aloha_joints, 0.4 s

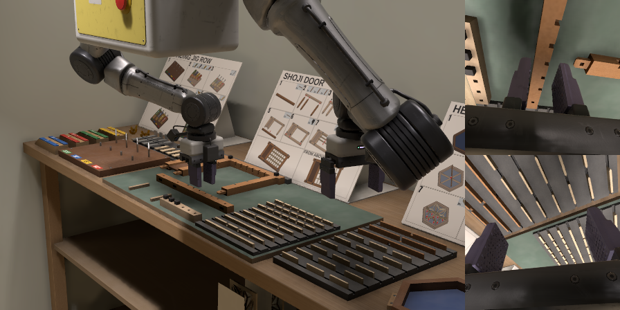R joints 14 47 -51 128 39 -95 -15, 304 -220 153, 0 0 -100, -96 26 0, 94. L joints 17 51 -72 120 32 -77 -21, 253 225 66, 0 0 -100, 100 0 0, 28. Torso joints 625. Base. Camera -652 -1125 581, 57 78 -27, 80 -59 -1
[0.297, 0.895, -1.252, 2.102, 0.551, -1.341, -0.370, 0.30, 0.237, 0.825, -0.884, 2.227, 0.688, -1.653, -0.256, 1.00, 0.625, 0.000, 0.000, 0.000]

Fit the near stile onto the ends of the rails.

[0.277, 0.866, -1.264, 2.019, 0.525, -1.284, -0.387, 0.30, 0.237, 0.825, -0.884, 2.226, 0.688, -1.653, -0.256, 1.00, 0.625, 0.000, 0.000, 0.000]
